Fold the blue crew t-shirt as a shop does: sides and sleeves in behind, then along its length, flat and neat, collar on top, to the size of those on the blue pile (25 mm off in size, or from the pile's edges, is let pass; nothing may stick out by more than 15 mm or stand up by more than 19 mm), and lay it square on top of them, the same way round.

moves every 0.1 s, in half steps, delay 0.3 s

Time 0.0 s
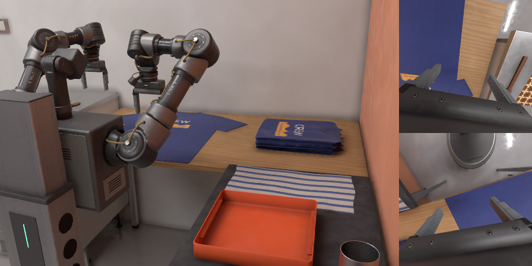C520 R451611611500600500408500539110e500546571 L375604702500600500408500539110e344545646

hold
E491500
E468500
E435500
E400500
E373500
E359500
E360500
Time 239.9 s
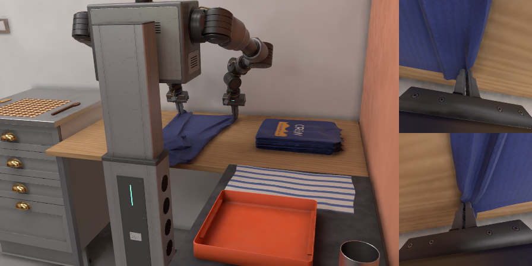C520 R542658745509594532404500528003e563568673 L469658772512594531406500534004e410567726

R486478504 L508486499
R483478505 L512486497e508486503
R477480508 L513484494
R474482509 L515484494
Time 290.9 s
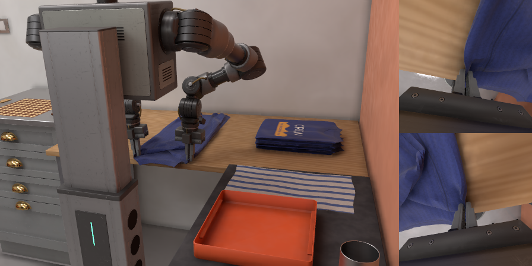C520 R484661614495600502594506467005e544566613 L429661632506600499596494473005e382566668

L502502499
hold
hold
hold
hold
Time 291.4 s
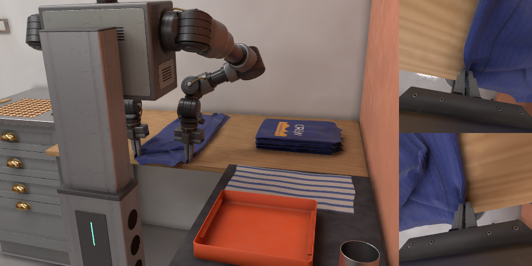C520 R484661614495600502594506467004e544566614 L430661631505600499596494473005e383566668

R500496500500504500500 L500496500500496500500
R500490500500508500500 L498490501500492500500
R503482501500514500500 L497482503500488500500
R503476503500518500500 L497474503498484501500
R504470505500522500500 L498470505498478501500
R504468505498526501500 L500470504500474500500
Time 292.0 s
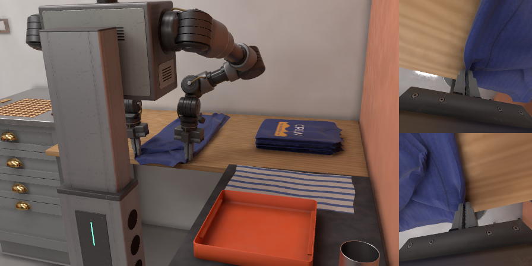C520 R484660614495600502593506463003e544566614 L430660632506600499597494477005e383565669

R505468507498528501500 L501470506502472499500
R506470508500530500500 L502468510500470500500
R507470510503534501500 L503468512499466498500
R506470513503536503500 L504470514500464496500
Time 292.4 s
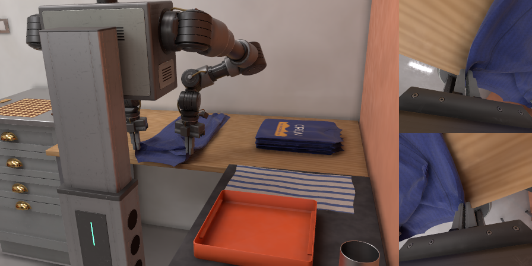C520 R485654615495600503585506448003e545562615 L429654633506600499600494493005e383562670

R506470515503536503500 L503472516502464495500
R507472516503538503500 L505472517502464495500
R505474517503538503500e510476502 L505474517500464496500e499474507
R506474519503534503500e508474503 L506474519501464497500e505464511
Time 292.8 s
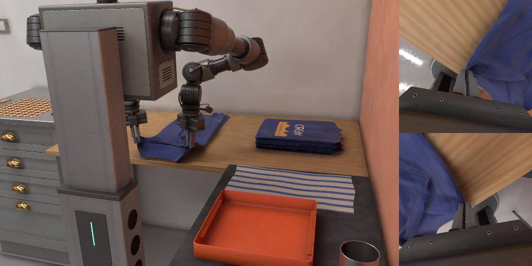C520 R486647617494600506570508429003e547558615 L430647635508600501598492518005e381558671

R507476521503534503500e506474504 L505476522503466497500e509458511
R508478523505534502500e503468507 L508476523503466497500e508464509
R509478525505534502500e499460512 L509478525502466495500e502472505
R509478526505532502500e498464510 L507480525504468494500
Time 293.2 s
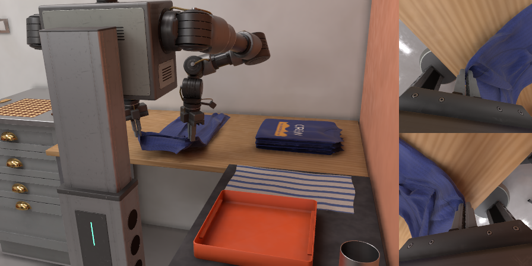C520 R487642621494599510550512414004e549553616 L431642639510599504590489542005e381552673

R509482526504532500500 L505482526505470496500
R509484526504532500500 L508484527503470497500
R510488528504530500500 L510488528503470497500
R512490527506528499500 L508490529505472498500
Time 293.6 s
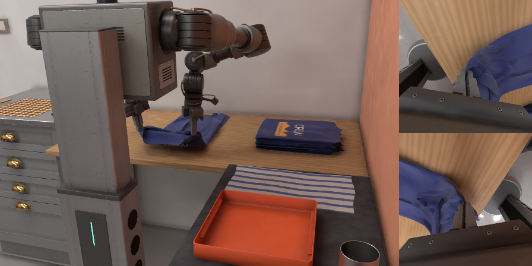C520 R489637627496599516524516404004e549546618 L433637645513599510575484564005e381545674

R510490528506526499500 L508490529505472498500
R510492528506526499500 L508492529505474498500e514476502
R510494528504524500500 L508494529505476498500e519468503
R510496528504522500500 L508494527505480498500e516472502
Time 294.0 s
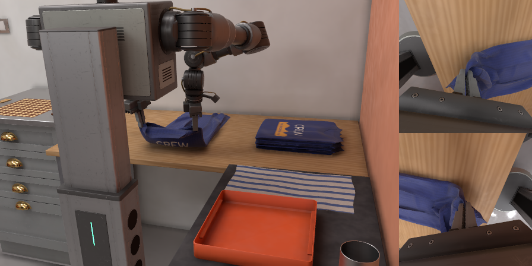C520 R491635632499598519506520402004e548544618 L435635650512598515562481576005e382544675

R510496522504516500500 L507498521504484498500
R506498515504512498500 L505498515502488499500
L501500508
hold
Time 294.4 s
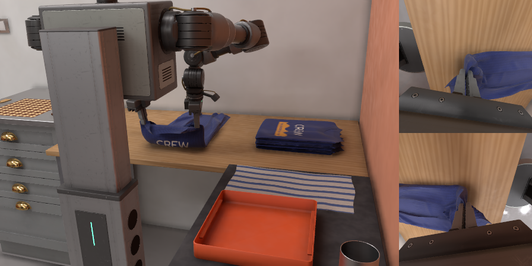C520 R493634639502597523489523403003e548542619 L437634657511597520547477585005e385538675

R500498500
hold
hold
hold
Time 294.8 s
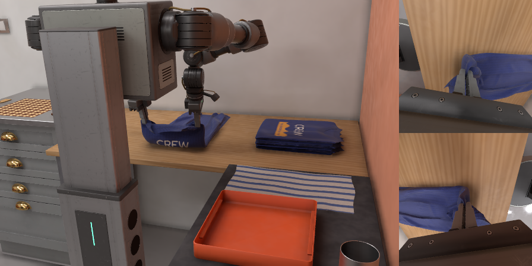C520 R494633640503597524487524404003e547542619 L437634658511597521545476586005e385538675

L499500498
hold
hold
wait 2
R500500500
